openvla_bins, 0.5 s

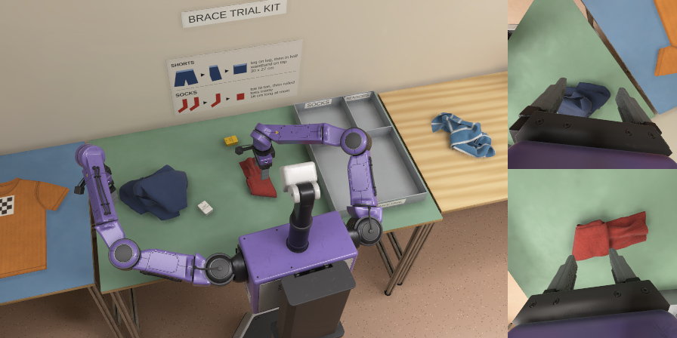R 30 3 2066, -1 60 80, -30 -76 57, 60. L -525 86 1864, -1 60 80, -80 -49 36, 92. Base. Camera 1770, 1 -60 -80

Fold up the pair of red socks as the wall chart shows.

134 143 117 128 128 128 163 128 128 128 128 128 128 250 146 128 128
